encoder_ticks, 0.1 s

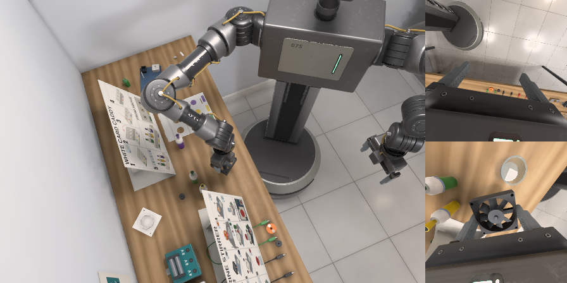R joints 93 34 -123 120 -61 -14 100, 416 -246 97, 1 0 -100, -95 31 -1, 79. L joints 132 37 -124 134 -63 19 125, 400 261 327, 0 0 -100, 83 55 0, 110. Torso joints 855. Base. Camera 872 -99 1338, -39 -16 -91, -25 97 -6
3101,2435,648,3412,1357,1893,3183,79,3548,2471,637,3577,1329,2262,3473,110,855,0,0,2048

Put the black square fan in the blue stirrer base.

3135,2528,625,3502,1344,1877,3232,71,3546,2471,637,3577,1330,2260,3473,110,856,0,0,2048
